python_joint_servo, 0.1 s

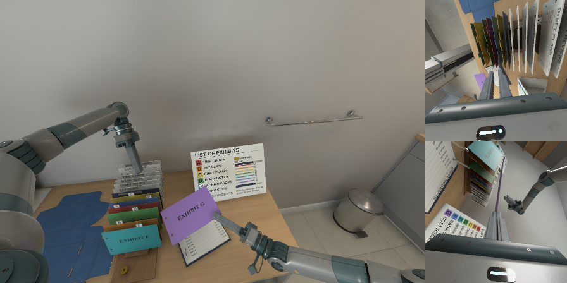R joints 52 24 -108 91 -123 -34 -116, 487 154 212, 18 98 9, -33 -2 94, 1. L joints 63 68 -63 76 105 -104 -51, 514 523 315, -29 -39 -87, 79 41 -45, 13. Torso joints 911. Base. Camera 137 34 852, 75 29 -59, 36 -93 0
right.servo_j([0.906, 0.413, -1.889, 1.589, -2.143, -0.585, -2.017])
right.gripper.move(0.001)
left.servo_j([1.101, 1.180, -1.099, 1.322, 1.841, -1.810, -0.884])
left.gripper.move(0.013)
torso.move(0.911)
base.move(0.000, 0.000, 0.000)

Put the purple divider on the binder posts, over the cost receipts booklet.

right.servo_j([0.933, 0.441, -1.956, 1.562, -2.099, -0.554, -1.864])
right.gripper.move(0.000)
left.servo_j([1.119, 1.177, -1.125, 1.318, 1.630, -1.741, -0.919])
